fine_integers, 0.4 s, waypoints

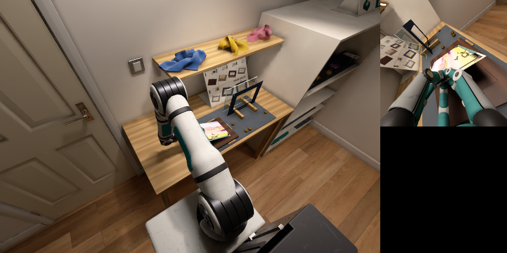R 509 -256 106, -4 -94 -34, 3 34 -94, 2, tips 0 -6 146, 9 -3 147, 6 8 146, -6 8 146, -8 -2 148. Base. Head -32 50. Camera 8 146 911, 54 -34 -77, -53 -85 0
50920,-25603,10636,-748,-25527,17958,155,0,-649,14558,860,-250,14719,562,814,14556,-561,821,14564,-841,-240,14755,0,0,0,-5592,8741

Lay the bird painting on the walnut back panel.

50516,-25586,10446,-744,-25528,17959,2114,0,1499,13015,-2246,760,11956,-1224,-1695,12152,1225,-1696,12153,2357,758,11948,-3,1,1,-5565,8745
